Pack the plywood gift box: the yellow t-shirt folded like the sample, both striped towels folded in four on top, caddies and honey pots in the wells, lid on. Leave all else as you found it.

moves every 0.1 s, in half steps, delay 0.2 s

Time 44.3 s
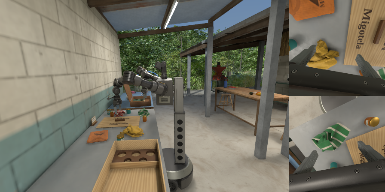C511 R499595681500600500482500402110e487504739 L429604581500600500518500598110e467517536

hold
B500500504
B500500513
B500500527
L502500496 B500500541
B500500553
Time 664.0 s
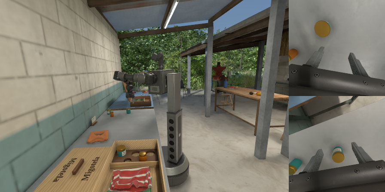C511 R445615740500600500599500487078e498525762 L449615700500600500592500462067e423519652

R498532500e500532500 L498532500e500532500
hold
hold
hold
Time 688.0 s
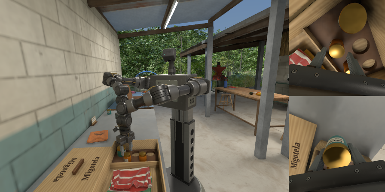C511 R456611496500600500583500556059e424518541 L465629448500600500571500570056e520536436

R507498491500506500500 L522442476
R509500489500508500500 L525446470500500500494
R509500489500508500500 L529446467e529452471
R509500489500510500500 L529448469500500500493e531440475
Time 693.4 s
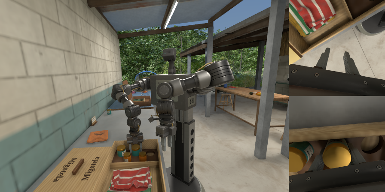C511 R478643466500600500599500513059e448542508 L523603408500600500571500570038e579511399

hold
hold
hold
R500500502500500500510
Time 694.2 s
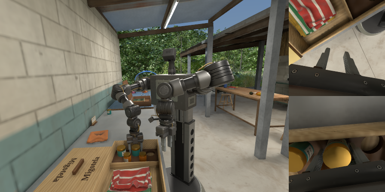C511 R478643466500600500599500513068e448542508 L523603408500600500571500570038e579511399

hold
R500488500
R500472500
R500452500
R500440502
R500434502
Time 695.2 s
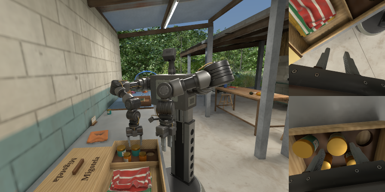C511 R478627466500600500599500513068e445530511 L523603408500600500571500570038e579511399

R483448533500492500503
R483456533500490500500
R485462527500492500500
R488472521502494500500
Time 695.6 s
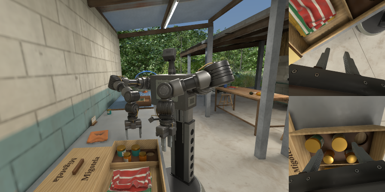C511 R475617471499600500599501517079e441521516 L523603408500600500571500570038e579512399

R493482513
R495490508500498500500
hold
hold
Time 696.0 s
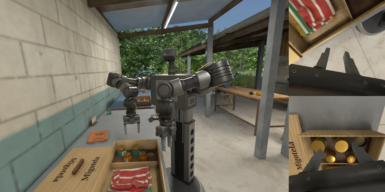C511 R473611475499600500598501521079e439518519 L523603408500600500571500570038e579512399

hold
R502500500
B500500506
B500500516
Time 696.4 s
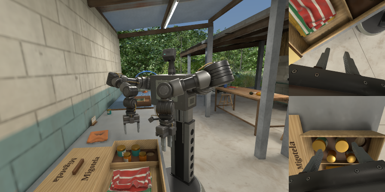C511 R473611475499600500598501521079e439518519 L523603408500600500571500570038e579512399

B500500528
L504500498 B500500539
R504500496 B500500549
L504500498 B500500558
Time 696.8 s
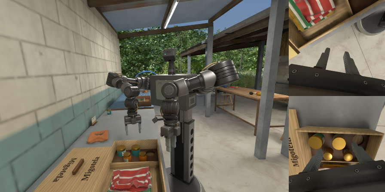C511 R478611469500600500596500528079e441518510 L533603405500600500566500575038e590512400

B500500565
L502500500 B500500572
B500500575
R502498500 B500500579
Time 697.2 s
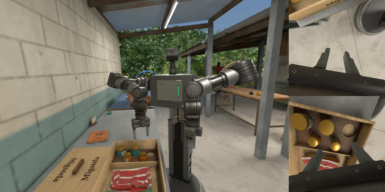C511 R495611453500600500589500545079e451518487 L560603401500600500551500586038e617512407

L502498502 B500500582
B500500581
B500500579
B500500576
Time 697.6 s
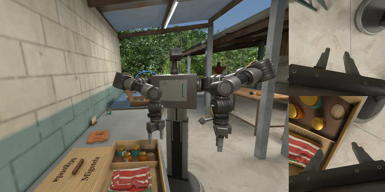C511 R519611439499600500576501565079e468518462 L595603404500600500529500596038e649512423

B500500571
L498500500 B500500565
B500500556
B500500548
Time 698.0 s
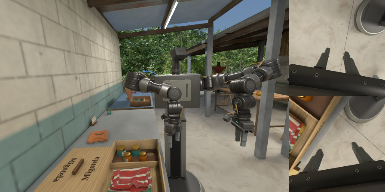C511 R540611432499600500563501578079e484518447 L621603412500600500511500599038e668512439

R496500500 B500500537
L496498500 B500500526
B500500514
R496500502 L494498497 B498500505
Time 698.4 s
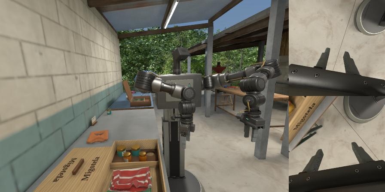C511 R556611429499600500551501586079e501518435 L640603421500600500497500600038e684512456

B492500500
R498500502 B483500499
R500498504 L499498506 B472500499
B463500500
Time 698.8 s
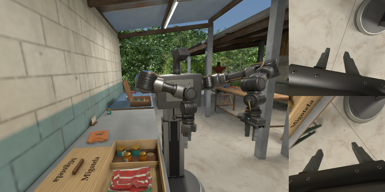C511 R556612432500600500551500586079e501518438 L640603423500600500496500600038e684512460

B455500500
B447500500
B440500500
B435500500
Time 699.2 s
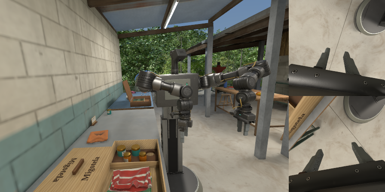C511 R556611451500600500551500586079e501518456 L639603442500600500496500600038e684512478

B431500500
B430500500
B430500500
B430500500
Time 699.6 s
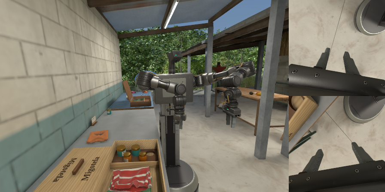C511 R555611476500600500551501586079e500518477 L638603467500600500496500600038e683512499

B432500499
B435500499
B440500500
B447500500
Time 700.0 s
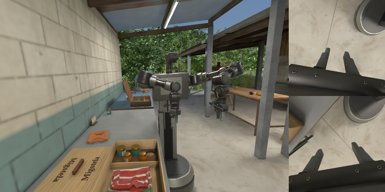C511 R554611505500600499551501586079e499518506 L637603496500600500496500600038e682512528

B454500500
B462500500
B472500500
B482500500
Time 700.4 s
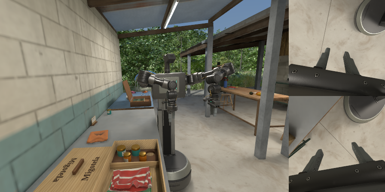C511 R553611529500600499551501586079e498518533 L637602520500600500496500600038e681512555

B491500500
B498500496
B500500488
B500500477
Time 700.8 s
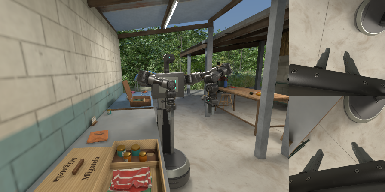C511 R553611533500600499551501586079e497518538 L636602525500600500496500600038e681512560

B500500467
R496498504 B500500457
L496498500 B500500447
R496500500 L496500498 B500500440
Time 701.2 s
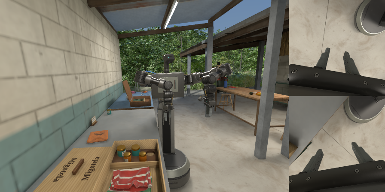C511 R543611535499600500558501581079e488518545 L625603519500600500505500600038e672512550

B500500433
B500500427
L498498502 B500500423
L498498502 B500500420
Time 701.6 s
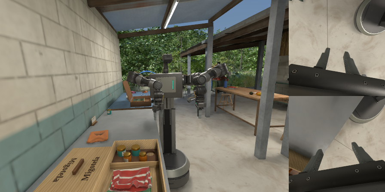C511 R520611540499600500573501569079e468518561 L598603509500600500524500597038e650512531

B500500418
B500500418
R500500502 B500500417
B500500421
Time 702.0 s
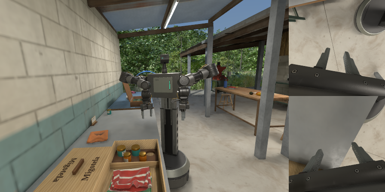C511 R495611554499600500587501549079e450518586 L563603504500600500547500588038e619512513

B500500423
B500500427
B500500435
R502500498 B500500441
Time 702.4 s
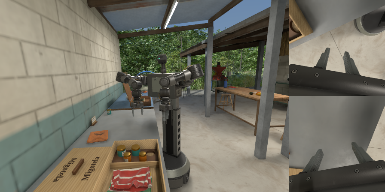C511 R475611572500600500596500529079e438518613 L530603508500600500565500576038e587512504

B500500450
L504500500 B500500459
R502498498 B500500469
L504500498 B500500478
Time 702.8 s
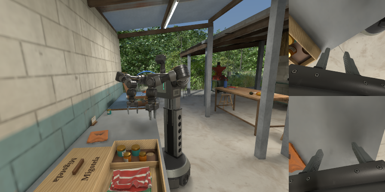C511 R464611586500600500599500514079e434518633 L509603515500600500576500565038e564512502

B500500488
R502500498 L502500498
L502500498
hold
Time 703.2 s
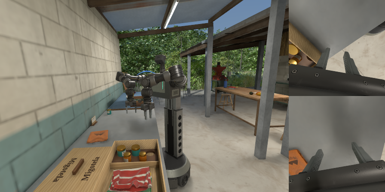C511 R461611590499600500600501509079e433518638 L503603517500600500579500561038e558512502

hold
hold
R487500515
R471500529500498500500
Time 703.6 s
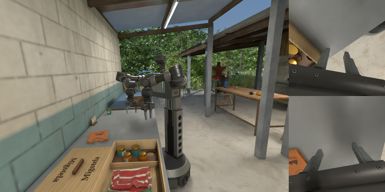C511 R462611590499600500600501509079e433518638 L504603517500600500579500561038e558512502

R451500548
R438500560500496500500
R431500570
R431500572500496500500e462494583
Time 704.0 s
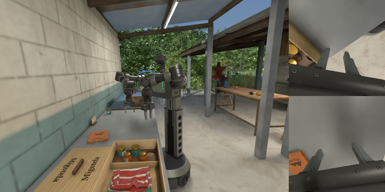C511 R454611597499600500599501511079e428518647 L504603517500600500579500562038e559512502

R431498570e466492585
R431498570500496500500e472492584
R429500570
R429500570500496500500
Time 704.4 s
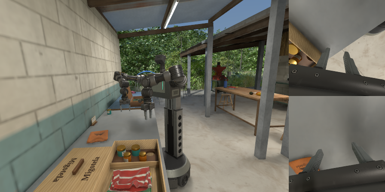C511 R440611611499600500599501513079e421517663 L504603517500600500579500561038e558512502

R429500570
R429498570500496500500
R431500570
R431500570502496500500e495494572
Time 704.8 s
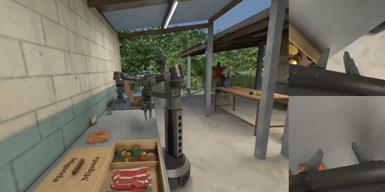C511 R427611625500600499599500515079e417518680 L504603517500600500579500561038e559512502

R433500570
R431498570500496500500
R433500572500496500500
R435502574500496500500
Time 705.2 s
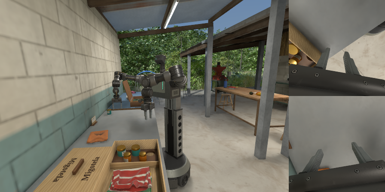C511 R413611638500600500598500518079e416518694 L504603517500600500579500561038e559512502

R441504577500496500500
R446504579500496500500e508502563
R452504582500494500500
R454504586
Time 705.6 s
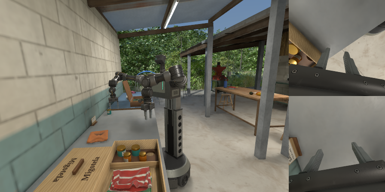C511 R401612653500600500598500521079e417519707 L503603517500600500579500561038e559512502

R455506588500496500500
R453506588500494500500
R453506588
R456506586502494502500e514504544
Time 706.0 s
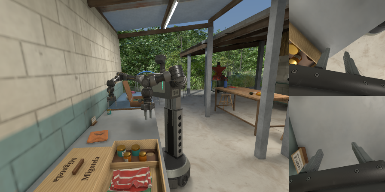C511 R392613670501600499597499524079e420521719 L504603517500600500579500561038e559512502

R456506586502494502500
R456506586
R456508586500496500500
R455508588500494500500e511518531
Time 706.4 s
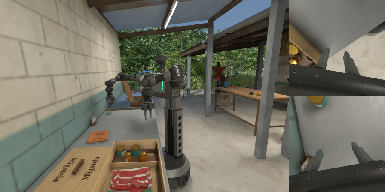C511 R384614686500600500596500528079e423522727 L504603517500600500579500561038e558512502

R456508586500494500500e509520527
R458512584500496500500e506518519
R458520580500496502500e501518508
R463532575e498528502
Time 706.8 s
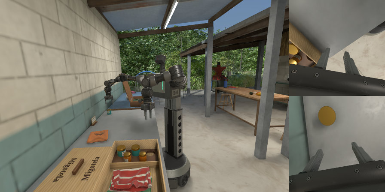C511 R375616703501600499595500531079e424526732 L504602517500600500579500561038e559512502

R468538559e496532498
R476540546e495534491
R483534531502498500500e493528491
R490524521
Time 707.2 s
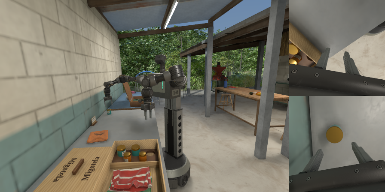C511 R369622715500600499595500532079e424530732 L504603517500600500579500561038e558512502

R497514512
hold
hold
hold
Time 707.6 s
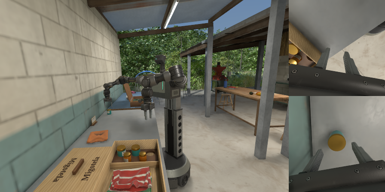C511 R367626719500600500594500533079e423534731 L504603517500600500579500561038e559512502

R500510500
R500522500498502500500
R500538500
R500548500e497534492
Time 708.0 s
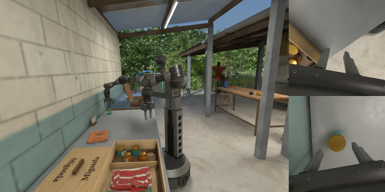C511 R367628719500600500594500533079e423535731 L504603517500600500579500561038e559512502

R500554500
R500554500500500502497
R500548498
R500540500
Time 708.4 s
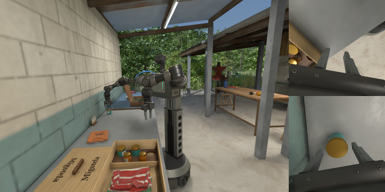C511 R367638719500600499595500532079e422541729 L504603517500600500579500561038e558512502

R500528500
R502520500
R500510500
hold
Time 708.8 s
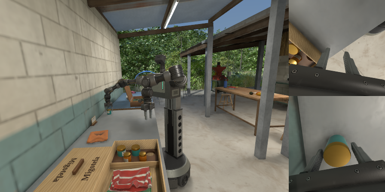C511 R367644719500600499595500533076e422545727 L504603517500600500579500561038e558512502

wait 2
R500498500500500500460
R500500500500500500460
R500500500500500500460
R502500500500500500460
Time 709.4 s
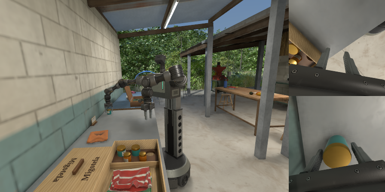C511 R367645719500600499595501533076e422545727 L504603517500600500579500561038e558512502

R500500500500500500490
R500500500500500500490
R500500500500500500490
hold
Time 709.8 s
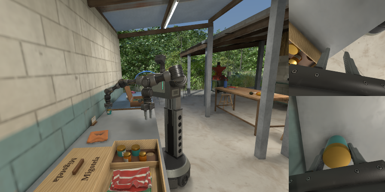C511 R367645719500600499595501532059e422545727 L504603517500600500579500561038e558512502

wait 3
R500490500
R502482500
R502476500502500498500
R502478500
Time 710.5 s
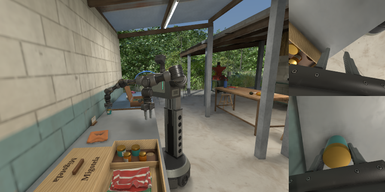C511 R367644719500600499595501533059e422545728 L503603517500600500579500561038e558512502

R500484500
hold
hold
hold
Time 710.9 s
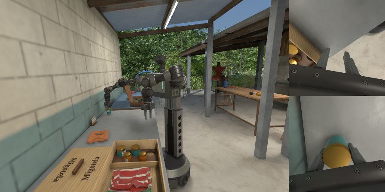C511 R367641719500600500595499533059e422543728 L504603517500600500579500561038e558512502

hold
R504480496
R507456493
R511428489
R515412485
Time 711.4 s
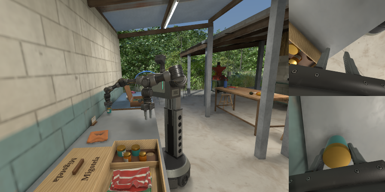C511 R368637718500600500595500532059e422541729 L503603517500600500579500561038e558512502

R522410480500500502500
R527420468
R539442453
R550462438500502498500
